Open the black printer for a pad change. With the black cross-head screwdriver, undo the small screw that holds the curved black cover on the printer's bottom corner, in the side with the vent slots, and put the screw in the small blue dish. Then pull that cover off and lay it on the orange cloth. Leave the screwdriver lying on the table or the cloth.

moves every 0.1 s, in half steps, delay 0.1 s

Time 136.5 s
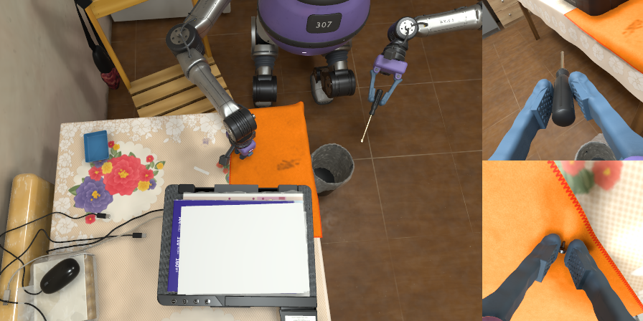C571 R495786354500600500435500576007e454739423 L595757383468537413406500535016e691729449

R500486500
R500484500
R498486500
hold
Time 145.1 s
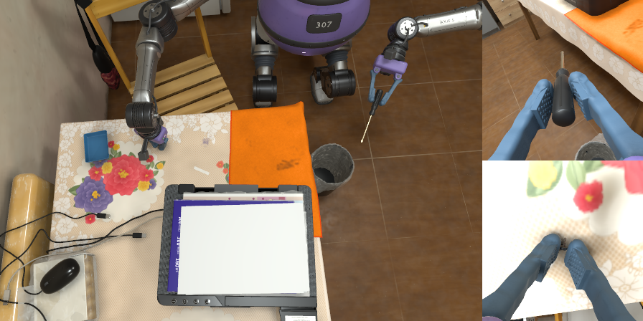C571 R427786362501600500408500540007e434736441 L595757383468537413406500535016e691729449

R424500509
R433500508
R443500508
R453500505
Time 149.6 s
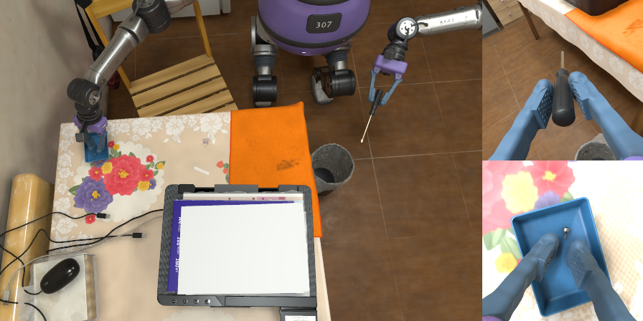C571 R380784357487590458405501532012e428736449 L595757383468537413406500535016e691729449

R498498500
R498488500
R500474502
R502456504
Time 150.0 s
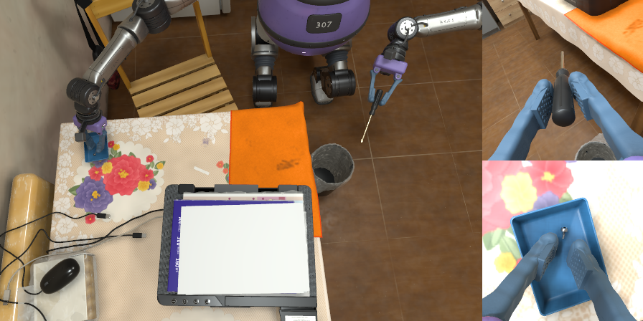C571 R379783357486590458405500532012e428735449 L595757383468538413406500535016e691729449

R502448504
R502466502
R500488500
R500500498
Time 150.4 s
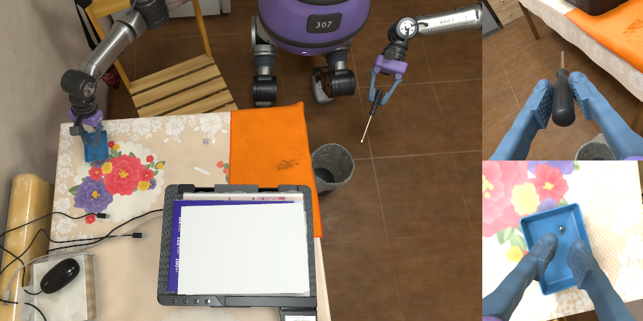C571 R379774358486590458405500532012e427732450 L595757383468537413406500535016e691729449

hold
hold
hold
L457502491502504498500
L413506482504508496500
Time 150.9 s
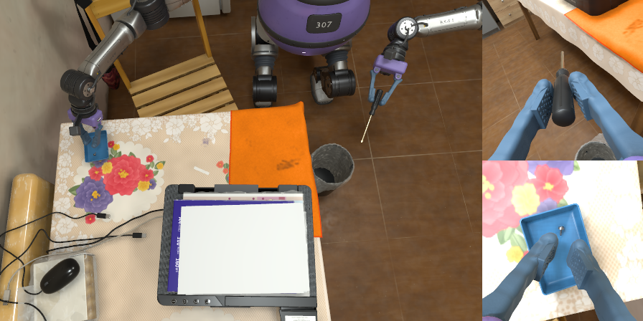C571 R379774358486590458405500532012e427732450 L595757383468537413406500535016e691729449

L394508478506510497500
R500500500 L396506478506510499500
L398506480504510498500
L398506480504510496500
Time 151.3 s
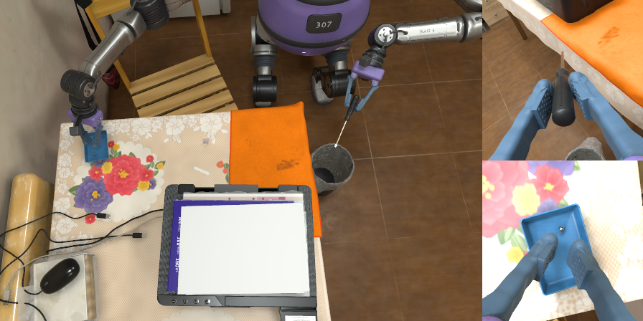C571 R380774358486590458405500532012e427732450 L575758379463542417409500541016e675728434

L398506478506510497500
L400506478506510497500
L398506480504510498500
L398506480504510498500
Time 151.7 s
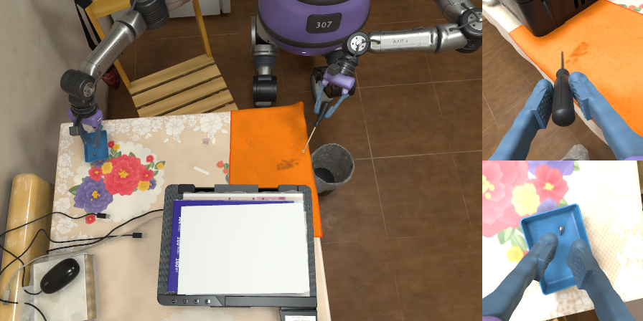C571 R380774358486590458405500532012e427732450 L552760374458547422412501547016e655728424

L398506478506510497500
L400506478504510496500
L404508481504510498500
L407512483504508498500
